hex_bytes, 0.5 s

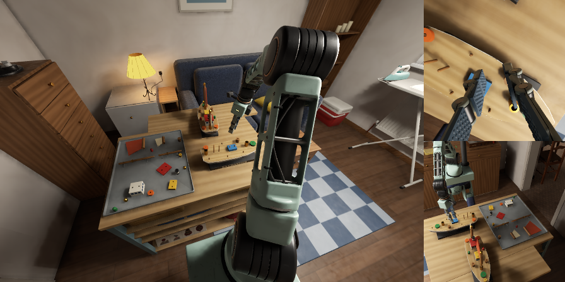R 117 517 621, -15 98 10, 51 0 86, 30. Base. Head -16 45. Camera 1533, 0 71 71, 100 0 0

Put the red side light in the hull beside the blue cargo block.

CE35048147C484288BC8D800800800800800
